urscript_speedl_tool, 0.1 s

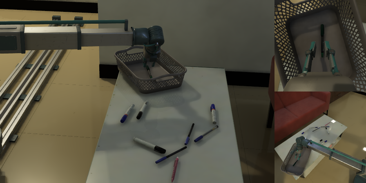R 67 902 1971, -9 82 56, 99 0 17, 26. Base. Camera 971, 1 47 88, 100 -1 0

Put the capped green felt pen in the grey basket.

speedl(in_tool([0.103, 0.001, -0.149, 0.00, 0.03, 0.01]), a=5)
rq_move(82)
set_base([0.000, 0.000, 0.00])
